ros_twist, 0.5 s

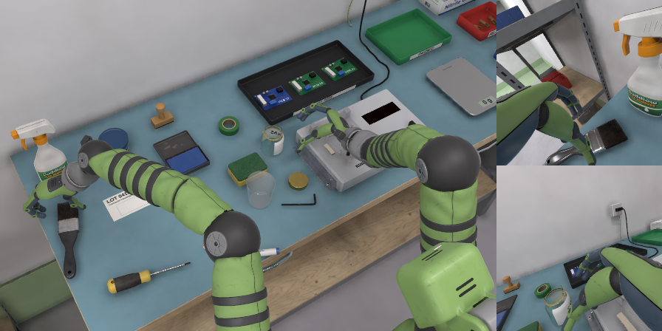R 677 -305 104, 58 50 -65, 77 -60 22, 84, tips 15 -9 143, 23 90 144, 6 91 144. L 778 337 95, 12 2 -99, -32 -95 -6, 77, tips 15 5 144, 23 -86 144, 6 -87 144. Camera -82 369 1248, 51 -34 -79, -53 -85 3

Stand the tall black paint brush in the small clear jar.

right_twist: {linear: {x: 0.092, y: 0.063, z: -0.050}, angular: {x: -0.04, y: 0.00, z: 0.34}}
right_gripper: {position: 0.089}
right_thumb: {thumb_x: 0.000, thumb_y: -0.006, thumb_z: 0.000}
right_index: {index_x: 0.000, index_y: 0.006, index_z: 0.000}
right_middle: {middle_x: 0.000, middle_y: 0.003, middle_z: 0.000}
left_twist: {linear: {x: 0.010, y: -0.003, z: -0.094}, angular: {x: 0.00, y: 0.00, z: 0.00}}
left_gripper: {position: 0.073}
left_thumb: {thumb_x: 0.000, thumb_y: -0.002, thumb_z: 0.000}
left_index: {index_x: 0.000, index_y: 0.005, index_z: 0.000}
left_middle: {middle_x: 0.000, middle_y: 0.003, middle_z: 0.000}
